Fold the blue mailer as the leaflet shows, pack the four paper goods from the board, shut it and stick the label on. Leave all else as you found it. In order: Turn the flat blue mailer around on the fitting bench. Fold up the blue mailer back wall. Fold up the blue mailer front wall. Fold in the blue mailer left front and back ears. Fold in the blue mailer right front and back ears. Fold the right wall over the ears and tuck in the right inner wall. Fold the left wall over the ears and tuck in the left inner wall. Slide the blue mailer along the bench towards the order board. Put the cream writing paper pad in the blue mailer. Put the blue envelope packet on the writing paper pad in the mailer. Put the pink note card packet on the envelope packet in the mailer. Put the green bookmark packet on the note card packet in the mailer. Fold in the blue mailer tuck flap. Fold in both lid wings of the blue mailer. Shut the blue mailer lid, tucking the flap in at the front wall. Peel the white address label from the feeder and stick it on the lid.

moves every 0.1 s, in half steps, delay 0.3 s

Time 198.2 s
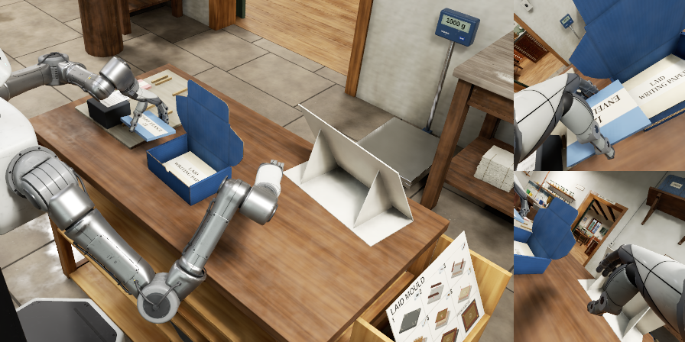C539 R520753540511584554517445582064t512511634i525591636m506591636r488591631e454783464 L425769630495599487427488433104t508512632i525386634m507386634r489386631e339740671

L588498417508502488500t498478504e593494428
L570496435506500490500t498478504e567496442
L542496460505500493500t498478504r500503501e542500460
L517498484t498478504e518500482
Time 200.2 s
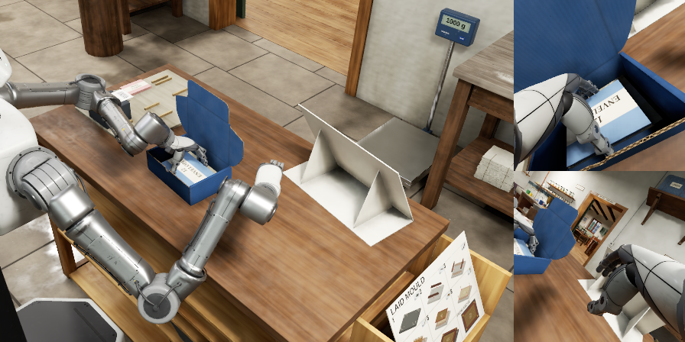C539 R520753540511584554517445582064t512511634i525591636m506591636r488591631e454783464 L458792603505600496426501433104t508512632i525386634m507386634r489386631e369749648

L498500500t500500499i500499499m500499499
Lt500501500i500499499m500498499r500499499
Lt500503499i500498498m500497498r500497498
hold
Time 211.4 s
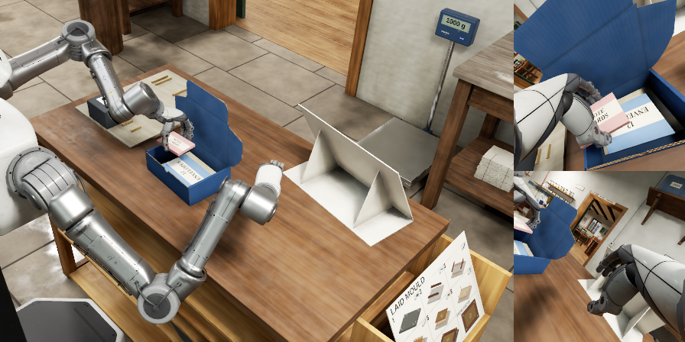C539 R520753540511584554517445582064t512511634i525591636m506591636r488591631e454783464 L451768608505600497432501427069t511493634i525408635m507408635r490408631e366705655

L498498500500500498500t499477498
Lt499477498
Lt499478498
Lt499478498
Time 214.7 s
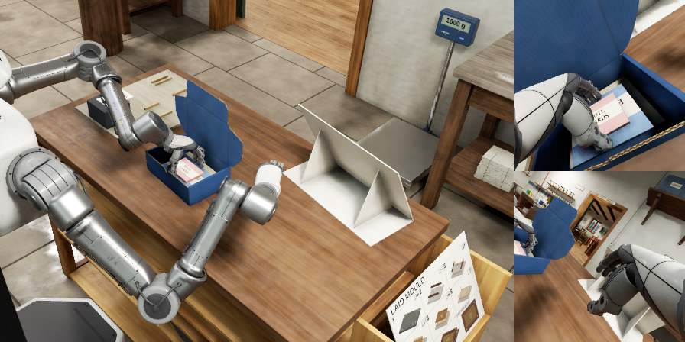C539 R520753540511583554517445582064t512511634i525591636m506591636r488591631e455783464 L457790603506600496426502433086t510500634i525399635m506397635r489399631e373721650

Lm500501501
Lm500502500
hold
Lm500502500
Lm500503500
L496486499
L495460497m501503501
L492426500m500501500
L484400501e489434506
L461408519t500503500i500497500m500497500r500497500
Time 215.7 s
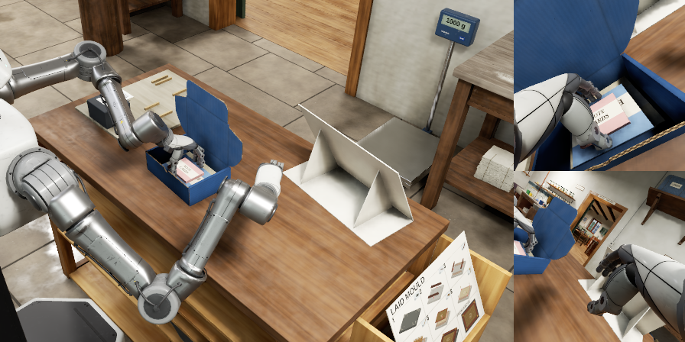C539 R520753540511583554517445582064t512511634i525591636m506591636r488591631e455783464 L457790603506600496426502433083t511499634i525400635m506399635r488399632e373720650

L429440548t499506500i500493500m500493500r500494500
L404474574t499509500i500490500m500490500r500491500
L394488587t499509499i500491499m500490499r500490499e393486571
L395492589498500502500e382486567
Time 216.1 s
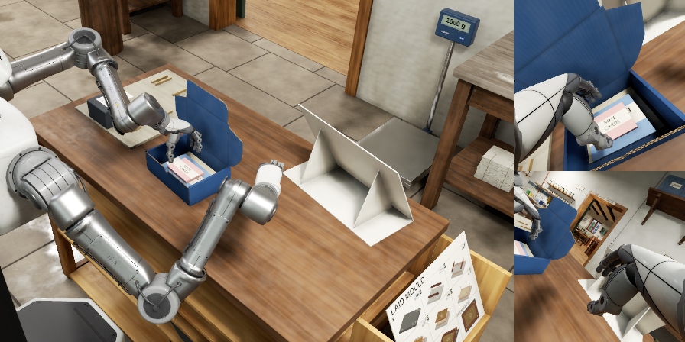C539 R520753540511583554517445582064t512511634i525591636m506591636r488591631e454783464 L454773604506600496426502433084t510499634i525399636m506399635r488398632e369709653

L397492588e376488558
L399494590t500502500i500498499e370496551
L399498592t499504498i500493497m500496498r500496498e364498542
L402498595t499507496i500490495m500492496r500493496e361496531
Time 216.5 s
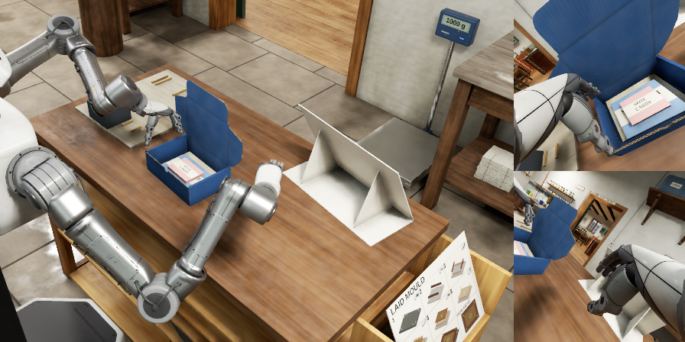C539 R520753540511583554517445582064t512511634i525591636m506591636r488591631e454783464 L434769620507600496426502433104t509510633i525388635m506387635r488386631e348706668

L403500599t499509495i500491495m500490494r500492494e357492519
L410500602t499511495i500486491m500489493r500492494e359492509
L414502603t499512495i500485490m500489492r500492494e368490496
L419504606t499511491i500486489m500489491r500491493
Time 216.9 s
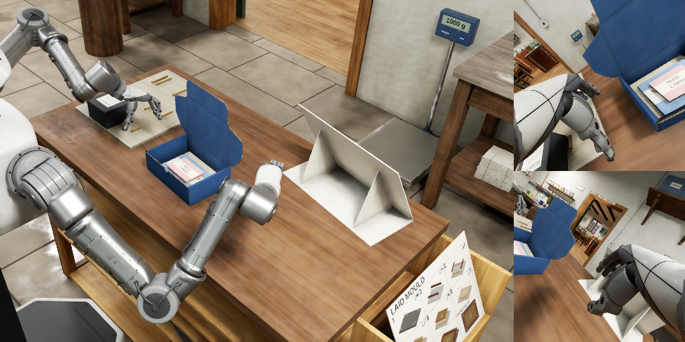C539 R520753540511583554517445582064t512511634i525591636m506591636r488591631e454783464 L414768639506600496426502433104t508516630i525386634m507382633r488382629e319705677

L424504609500500500500t499511491i500488489m500490491r500487490
L426506612t500506493i500492492r500491493
L427506614500500500500t500504496r500494495
L429506614i500498498e429486475
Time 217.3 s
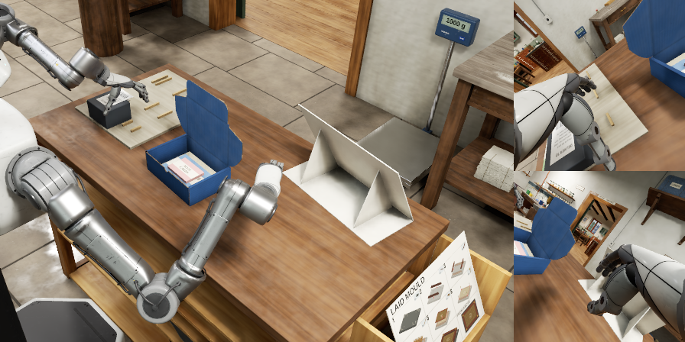C539 R520753540511583554517445582064t512511634i525591636m506591636r488591631e454783464 L397769661506600496426501433104t506530623i525370624m507368622r488371620e291703677

L428506612500500500500t500501499
L430506612
L428506612
L436504602
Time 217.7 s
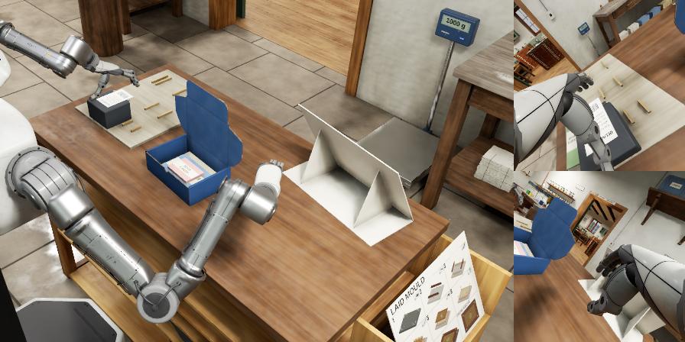C539 R520753540511583554517445582064t512511634i525591636m506591636r488591631e454783464 L382771685505600495425501433104t506537616i525362616m507362617r488361612e272701672

L450504579
L468502550
hold
L497498503
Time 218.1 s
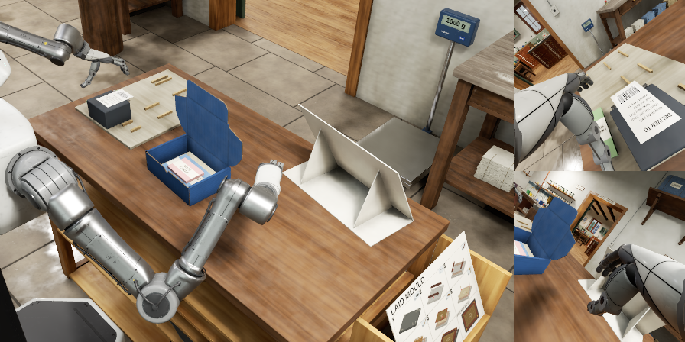C539 R520753540511583554517445582064t512511634i525591636m506591636r488591631e454783464 L368772708505600494425500434104t506537616i525362616m507362617r488361612e263700668

hold
hold
hold
hold
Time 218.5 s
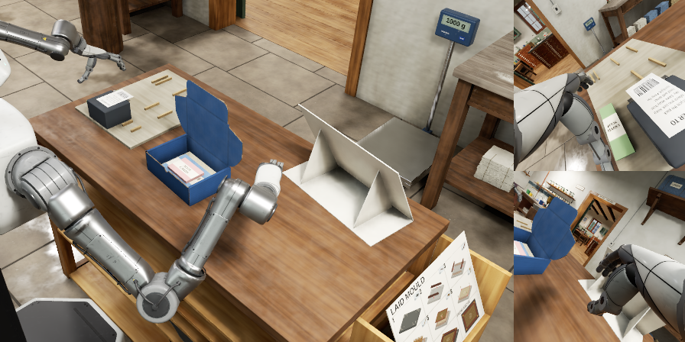C539 R520753540511584554517445582064t512511634i525591636m506591636r488591631e454783464 L364772714505600495425501433104t506537616i525362616m507362617r488361612e262700668

L502498498
hold
hold
hold
L500520498
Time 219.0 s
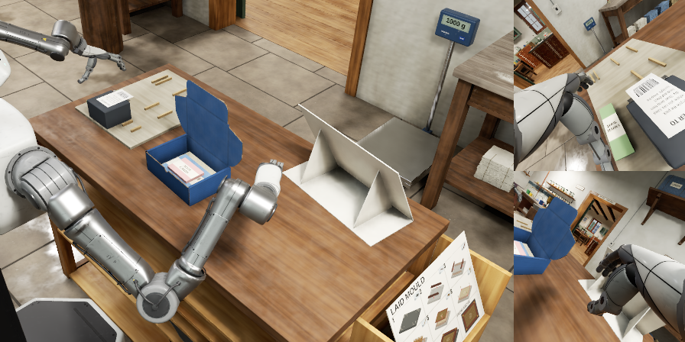C539 R520753540511584554517445582064t512511634i525591636m506591636r488591631e454783464 L365772714505600495425501433104t506537616i525362616m507362617r488361612e262700668

L502544500e517514511
L505574503500502500500
L507588505
L504584501
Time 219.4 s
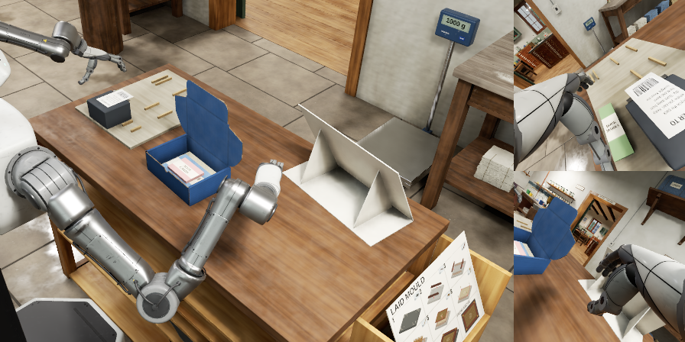C539 R520753540511583554517445582064t512511634i525591636m506591636r488591631e454783464 L365774714505600495425501433104t506537616i525362616m507362617r488361612e263700668

L500564500
L498542498
L498526498
L498512498
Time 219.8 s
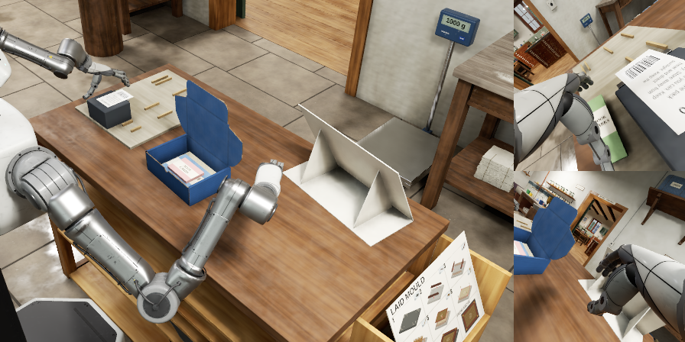C539 R520753540511584554517445582064t512511634i525591636m506591636r488591631e455783464 L367792715505600495425500434104t506537616i525362616m507362617r488361612e267707671

hold
hold
Lt500498501i500501501m500502501r500502502
Lt500495505i500505505m500505505r500505505
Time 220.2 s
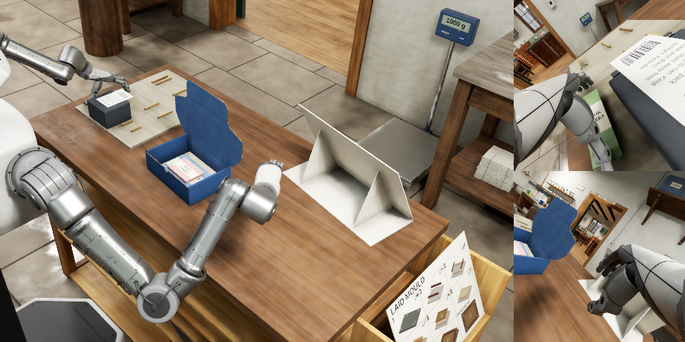C539 R520753540511584554517445582064t512511634i525591636m506591636r488591631e455783464 L366797715505600495425501434104t506537616i525362616m507362617r488361612e268711672

Lt500493508i500508508m500508508r500508507
Lt501490508i500510509m500510509r500510508
Lt500499501i500511508m500511508r500511508
Lt500506493m500507504r500511508
Li500502500m500508504r500505503
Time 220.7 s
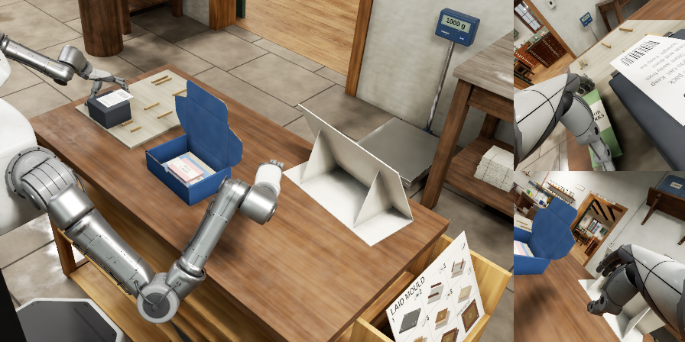C539 R520753540511584554517445582064t512511634i525591636m506591636r488591631e455783464 L366797715505600495425501434104t506531623i525368622m507368623r488367618e268711672

Li500499499m500509504r500504502
Lr500502501
Lt500498501i500501500m500505501
Lt499492505i500505502m500507501
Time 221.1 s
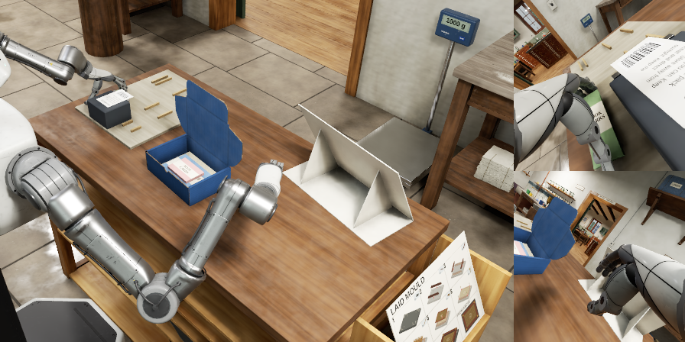C539 R520753540511584554517445582064t512511634i525591636m506591636r488591631e455783464 L367796715506600496425502434104t506536617i525376627m506371627r488378626e268711672

Lt499487508i500509504m500510502
Lt498487508i500508504r500502501
Lt499491503i500505503m500508504
Lt498497499i499511504r500508502
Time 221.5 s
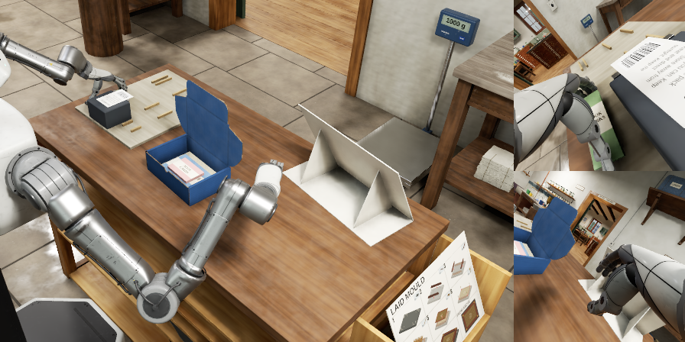C539 R520753540511583554517445582064t512511634i525591636m506591636r488591631e455783464 L367796715506600496425502434104t506532620i525378628m506373627r488379627e267711672

Lt497498499i499514505r500510503
Lt497499499i499515506m500510503
Lt496498499i499516506
Lt496498499i499517506r501511504
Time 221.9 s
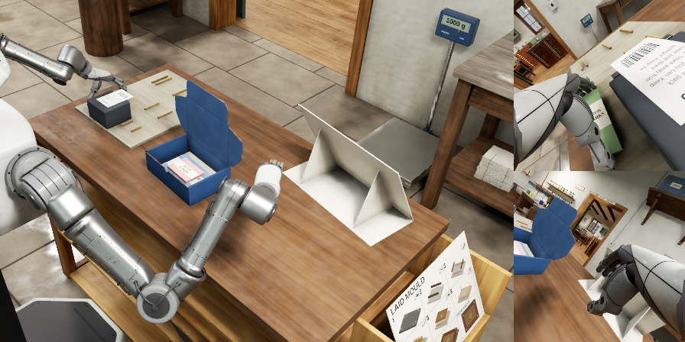C539 R520753540511583554516445582064t512511634i525591636m506591636r488591631e455783464 L366796715506600496425502434104t507524626i525373627m506373628r488374625e267711672

Lt496497500i499518506m500511503r501512504
Lt495497500i499519506
Lt495497499r500513504
Lt495497499
L498504498t495498499
L498496498t495498499i499517506
L498480500t495498499i499518506r501513504
L500448500t495497499i499519506
L500414498t495498499r500514504
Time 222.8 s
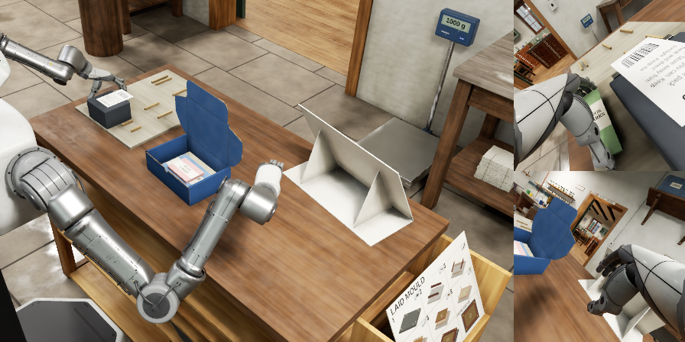C539 R520753540511583554517445582064t512511634i525591636m506591636r488591631e455783464 L366796715506600496425502434104t507525626i525374627m506374628r488375625e267711672

L501390494500502500500t495498499e493444487
L505384487500504500500t495498499
L523412458500516500500t495497499
L545450425498528502500t495497499
